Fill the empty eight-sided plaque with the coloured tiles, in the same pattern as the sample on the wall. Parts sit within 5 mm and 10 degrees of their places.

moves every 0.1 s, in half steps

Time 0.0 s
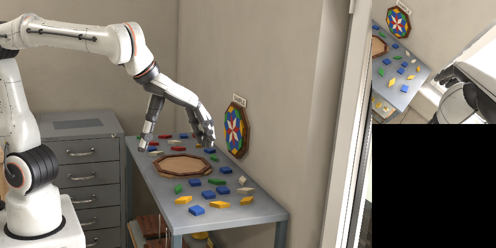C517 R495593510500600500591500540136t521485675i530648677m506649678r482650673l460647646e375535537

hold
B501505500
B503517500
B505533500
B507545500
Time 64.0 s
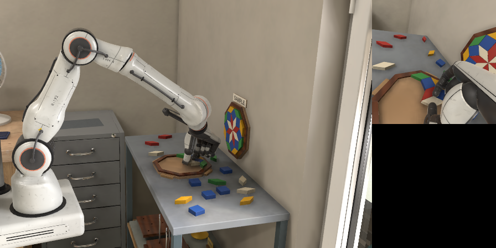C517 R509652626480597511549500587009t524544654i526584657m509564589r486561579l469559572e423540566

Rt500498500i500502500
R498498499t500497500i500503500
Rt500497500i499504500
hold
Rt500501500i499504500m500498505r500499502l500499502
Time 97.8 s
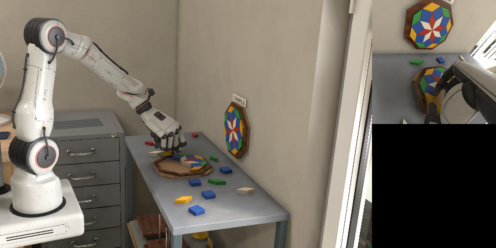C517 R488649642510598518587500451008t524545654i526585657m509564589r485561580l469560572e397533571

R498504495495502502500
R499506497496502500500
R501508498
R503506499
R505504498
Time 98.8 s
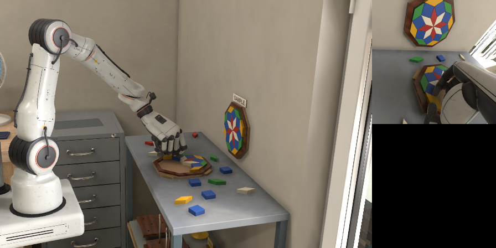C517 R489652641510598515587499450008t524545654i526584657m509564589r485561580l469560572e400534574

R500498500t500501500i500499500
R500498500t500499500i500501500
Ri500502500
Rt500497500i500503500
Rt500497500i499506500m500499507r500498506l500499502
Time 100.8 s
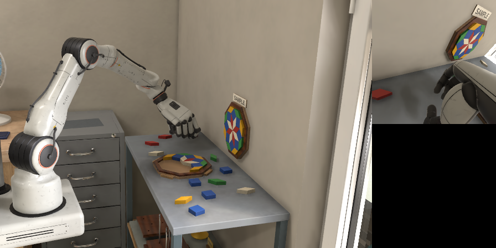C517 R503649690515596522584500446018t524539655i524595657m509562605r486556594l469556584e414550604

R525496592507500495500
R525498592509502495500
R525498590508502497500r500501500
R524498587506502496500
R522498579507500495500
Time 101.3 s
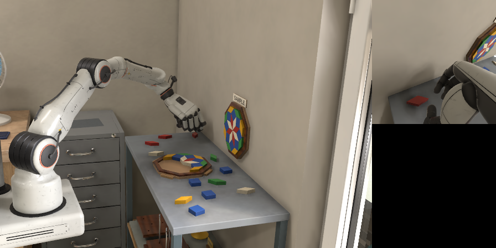C517 R510649715518595526583500444018t524539655i524595657m509562606r486557594l470556584e421569622

R517502561506500496500
R514504540505500498500
R508504524
R504500511504500497500
hold
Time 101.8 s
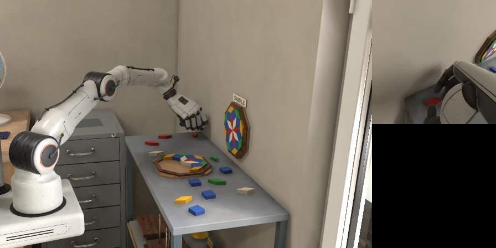C517 R513650724519594528582500443018t524539655i524595657m509562606r486557594l470556584e423582629

hold
R508512488
R515526483
R511526486
R503514493
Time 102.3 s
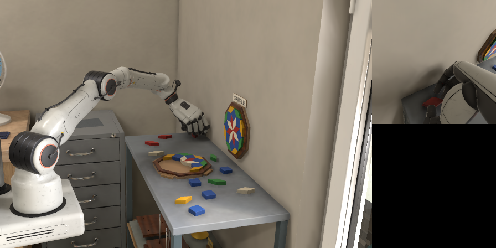C517 R515655722519594528583500444018t524539655i524595657m509562606r486557594l470556584e424581628

hold
R499500497
hold
Rt500505500i500494500
Rt500511500i501488500
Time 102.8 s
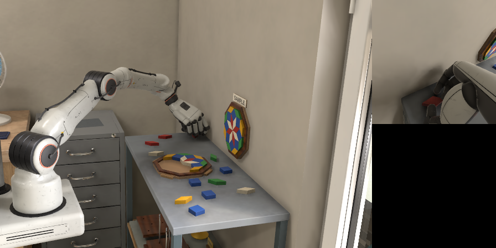C517 R515656722519594528583500444013t524542655i524591657m509562605r486557594l470556584e424581628

Rt500511500i501488500
Ri501494499
Rt500496499i500498498
Rt501498497i501495496m500500497r500500497l500500498
Rt501500497i501494497m500499495r500500496l501501496
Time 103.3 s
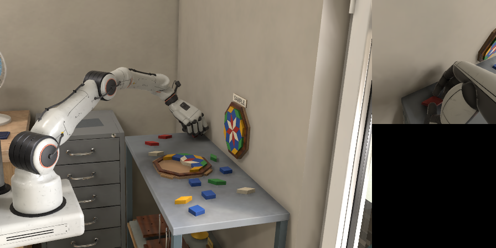C517 R515656722519594528583500444008t524544654i525585656m509561605r486557593l470556584e424581628

Rt501505498i501493498r500500496
Ri501495499m500500495r500500496l501501496
Ri501495498m500500495r500500496l501501497
Ri501494498m500500496r500501496l500501497
Rt500506498m500500496r500501496l500501497
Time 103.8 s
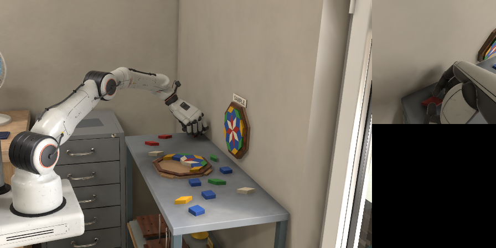C517 R515656722519594528583500444007t525543654i526583657m509561596r486558586l470558577e424581628

Rm500500496r500501496l500501497
R500488496m500500496r500501496l500501497
R498474495i501494497m500501497r500501497l500501497
R496460480500496500500
R492454456500490500500m500502498r499502498
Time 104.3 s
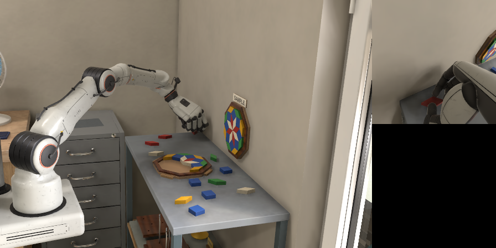C517 R515651721519594529583500445008t525543654i526583657m509562591r486559581l469559573e424577626

R487460434500484500500
R484478423500482500500
R483494421500482500500
R484500414500480500500
R482498405499476502500
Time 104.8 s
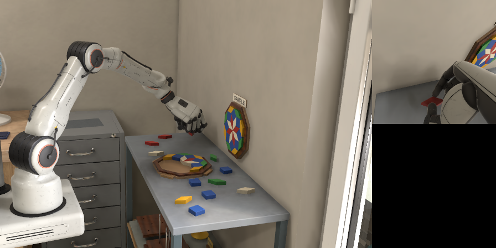C517 R511647699514594533593499462009t525543654i525583657m509563589r486560580l469559572e418553607

R480498399499476502500
R480498399499476502500
R482498400499476502500
R482498400499476502500
R482498400500476500500
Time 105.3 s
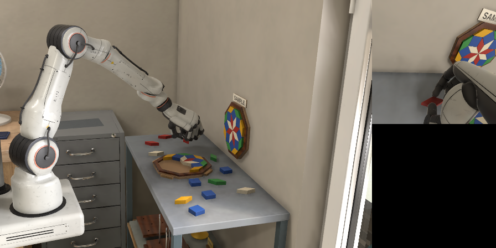C517 R505647673506593535599500485009t525543654i525583657m509563589r486560580l469559572e409538584

R483498403500478500500
R482500400497476501500
R483498407497478501500
R486498427499482502500
R489500448499488502500
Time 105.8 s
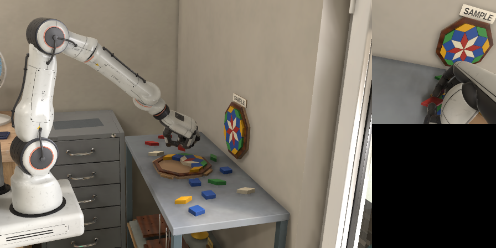C517 R500647650499594535600500505009t525543654i525583657m509563589r486560580l469559572e400533568

R492502456499490502500
R491500458500490500500
R493498459500490500500
R494500462499490502500
R493502463499490502500
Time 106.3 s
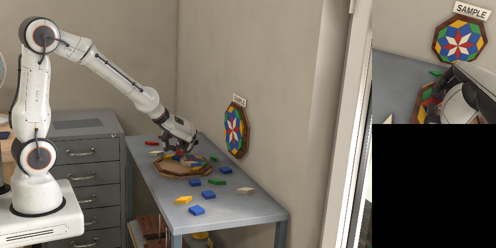C517 R498647639495594535599500514009t525543654i525583657m509563589r486560580l469559572e395532562

R491502463500490500500
R492502465498492499500
R495508469498492499500
R497508479500494500500
R497506488
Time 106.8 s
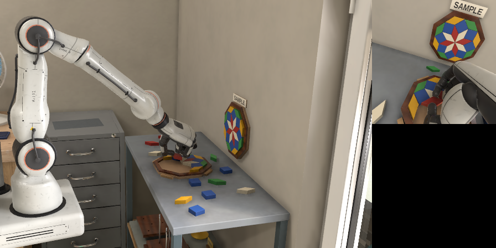C517 R496649632493594534598500520009t524543654i525583657m509563589r486560580l469559572e393532560

hold
hold
R501500498
hold
hold
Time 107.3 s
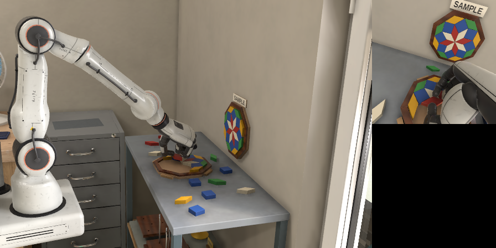C517 R496649632493594534598500520009t524543654i525583657m509563589r486560580l469559572e393532560

R497502501502500501500t500505499i501493496m500501499r500501499
R497506501
R498510499502500501500
R500510500
R500510500
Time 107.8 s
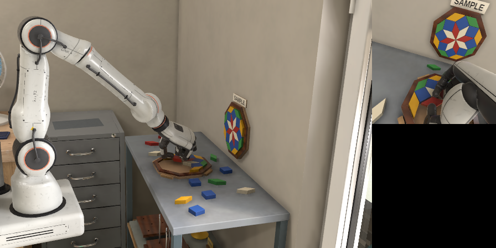C517 R496651632492593535598500520010t524542656i526582656m509564589r486561579l469559572e394532561

R500508500
R503506504i501495498
R505502504t500503499i500498499
R501498503t500499500i500501500
R500496500
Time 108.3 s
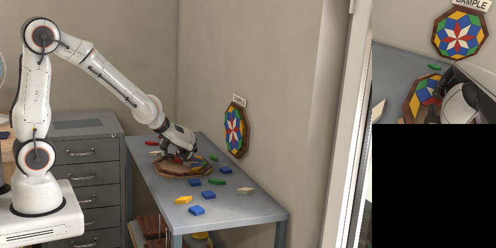C517 R497652633492593535598500520010t524542656i526583656m509564589r486561579l469559572e396532562

Rt500498500i500502500
Rt500496500i499508500m500498505r500498503l500499502
Rt500499499m500499508r500497509l500499505
Rt500502499m500499508r500499507l500498504
Rm500500509r500499504l501498507
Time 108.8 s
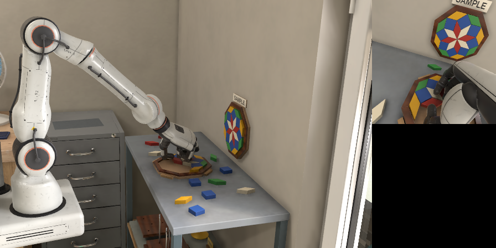C517 R497652633492593535598500520014t524541655i525591656m509563597r486558587l469557577e396532562

Rm500499508r500500503l501499504
R498500499m499499506l500501504
Rm499500503r500500503l500500502
Rr500500503l501500502
Rr500500503l501499501
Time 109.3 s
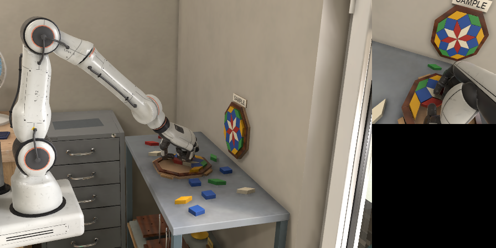C517 R497652633492593535598500520013t524542655i525591656m508562605r486558592l469557583e396532562

Rr500499502l501499501
R499496502r500499502l500499501
R495488506500496500500
R487480518499492497500t500498500i500502500
R476482540497484496500
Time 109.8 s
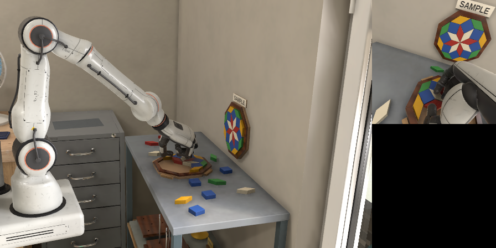C517 R495650636492594534597499525015t524541655i525592656m508562605r486557594l469556584e395532561

R464488560495476497500
R456496572495470497500
R453496579495466496500
R450496580497466496500
R448496584496466498500
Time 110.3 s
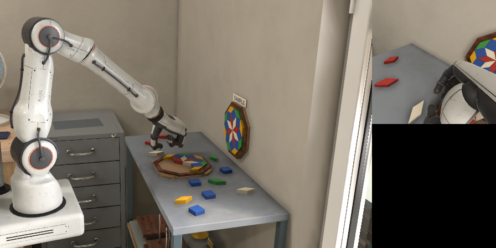C517 R483649656487596525586498552016t524540655i525593656m508562605r486557594l469556584e397532565

R449496582496466498500
R451496583497466496500
R451496583497466496500
R450496580497468496500
R454496573497470496500
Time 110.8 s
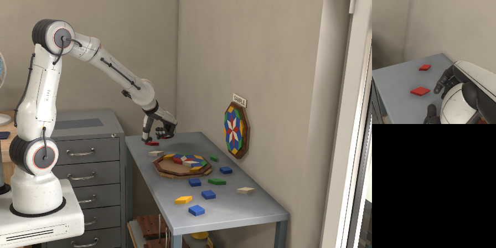C517 R471649676484597516567499574016t524540655i525593656m508562605r486557594l469556584e402534573

R462498560498476499500
R473502542500482500500
R483506525502490501500
R493502510502496501500
hold
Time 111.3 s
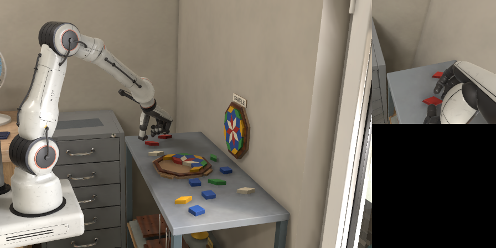C517 R465650686483598511556500583016t524540655i525593656m508562605r486557594l469556584e405536579

hold
hold
R500500500
R510514507
R517526510
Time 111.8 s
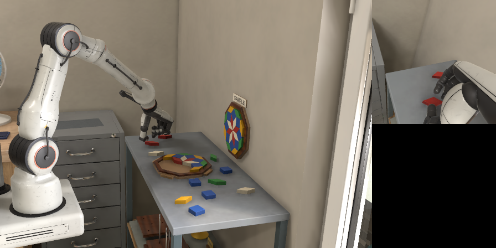C517 R466653687483598511556500583016t524540655i525593656m508562605r486557594l469556584e406537581

R514524507
R506512501501502498500t500504500i500497500
R499504497t500510500i500492500
R497502496t500512500i501488500
Rt500499500i500499500l501500500
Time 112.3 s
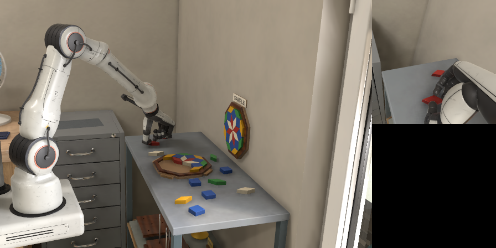C517 R467656688483598512557500582006t524548656i525587658m508562605r486557594l469556584e408538583

Rt500500498i500498498m500500498r500501498l501500499
Rt501502497i501496497m501500495r500500496l501501496
Rt501505498i501495498r500500496
R499494497m500500495r500500496l501501496
R500480496m500500496r500500496l501501497
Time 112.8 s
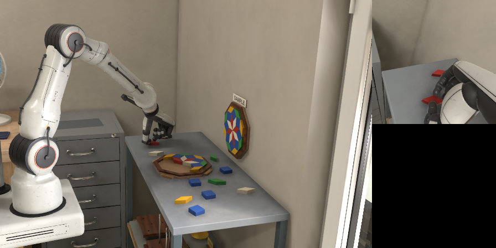C517 R467655688483598512557500582006t525547654i525587656m509562598r486557589l470557579e408538583

R503464490502502501500m500500496r500500496l500501497
R518456467500508500500i500495498m500500496r500501496l500501497
R531458440500516500500m500500496r500501496l500501497
R543474421500522500500i501495498m500500496r499501496l500501497
R547492412500524500500m500501496r499501496l500501497
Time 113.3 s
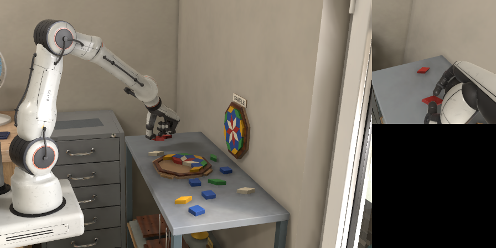C517 R475647675485598515567499574007t525547654i525587656m509562592r486558582l469559574e403534574

R551500404499526502500
R551502403497528501500m500502498r500502498
R551502404498526499500
R550500406498526499500
R552500405496526498500
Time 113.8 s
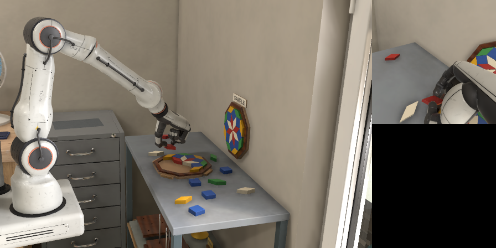C517 R487646652488597519582499557008t525547654i525587656m509564589r486560580l469559573e398532565

R552502405496526498500
R551502404497526501500
R550502406497526501500
R547504412496526498500
R540506422496522498500
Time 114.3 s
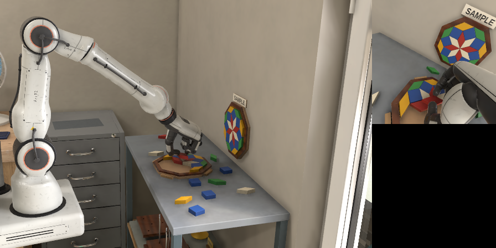C517 R502647627493597521594499534008t525547654i525587656m509564589r486560580l469559573e396532561

R530510443496516498500
R520514463498510499500
R509510482
hold
hold
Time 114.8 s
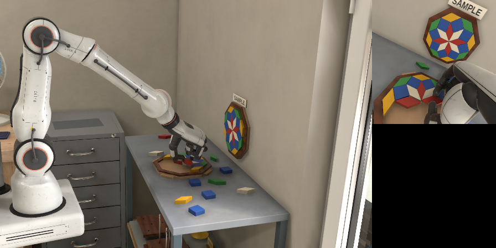C517 R505649620495598521596499528008t525547654i525587656m509564589r486560580l469559573e397532561

R499500497498500499500
hold
hold
hold
R497502496499498502500
R497506496498496504500
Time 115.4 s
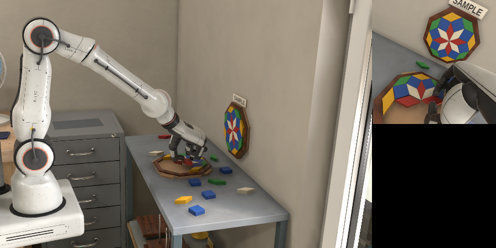C517 R505649620494598520596500529008t525547654i525587656m509564589r486560580l469559573e397532561

R499508497501496503500
R499508497
R499510497
R500510500
R504506502
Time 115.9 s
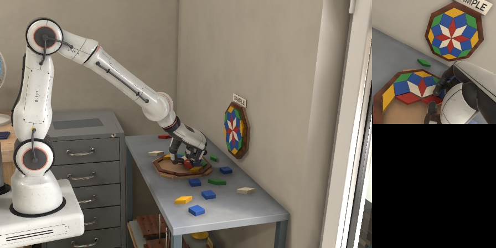C517 R505652619493598520595501530008t525547654i525587656m509564589r486560580l469559573e399532562

R507500503
R507498503t500503499i501497499
R504498502t500501500i500499500
R502498501t500499500i500501500
Rt500498500i499502500
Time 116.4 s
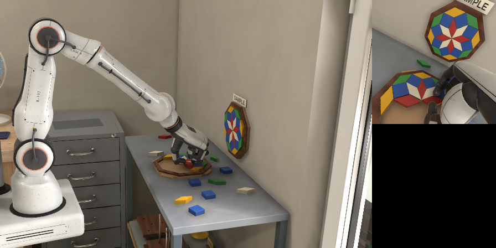C517 R507652620493598520595501530008t525546655i525587657m509564589r486560580l469559573e401533562

Rt500497500i499503500
Ri500503500m500499502r500499501l500499501
Rt500498500i500502500m500499507r500500505l501497504
R498494495m500497510r500499505l501497508
R502486487m500498510r500498510l500499506
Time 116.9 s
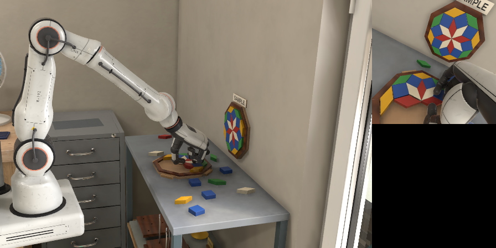C517 R507652620493598520595501530012t525543654i525590657m509563594r486559583l469557576e401533562

R506480470500498500500t499496500i499504500m500500508r500498507l500499503
R514484443500496500500t499493500i499507500m500501505r500499506l500500502
R519492420500496500500l501500502
R523496407500496500500m500500502r500500502l501500502
R524500400500496500500i500501500l501500502
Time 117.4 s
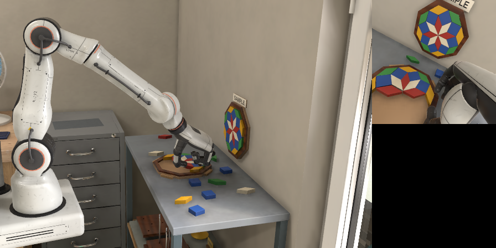C517 R511649604492598520594500533022t524536654i524597657m509562605r486557593l470556582e400532560

R524500400498496499500l500500502
R524500400498496499500l500500502
R525500403498496499500
R525502403498496499500
R522502413498496499500
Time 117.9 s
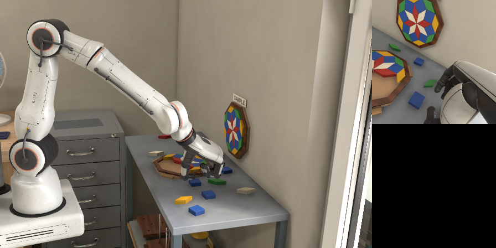C517 R517649577493598520593499537023t524535654i524598657m509562606r486557594l469556585e405533556

R516506430500496500500
R510508452
R506508470
R502504487497500501500
hold
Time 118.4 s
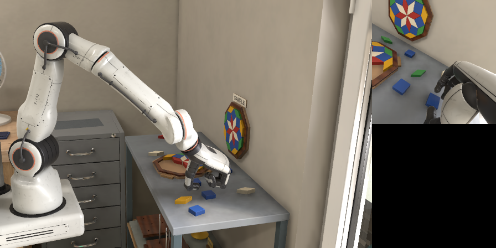C517 R520651566492598521592499539023t524535654i524598657m509562606r486557594l469556585e411535553

hold
hold
hold
R510514503
R521528503500502500500
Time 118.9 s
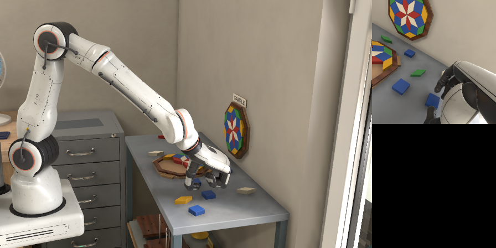C517 R521651566492598520592500539023t524535654i524598657m509562606r486557594l470556585e412535553

R516526503
R504514500t500503500i500497500
R500504500t501509500i501491500
R497502501t501512500i502488500
R497500501i501495500
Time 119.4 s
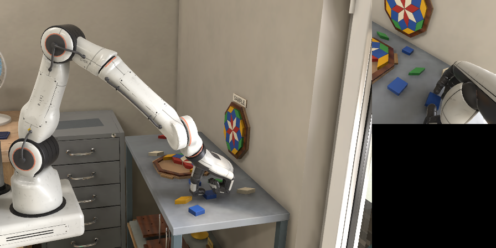C517 R523656566492598520593500538014t524541655i525592658m509562606r486557594l470556585e416536552

Rt500497499i500498498
Rt500498498i500496497m500500498r500500498l501500498
Rt500501497i501494497m500499495r500500496l501501496
Rr500500496
Rt501507498i501495499m500500495r500500496l501501496
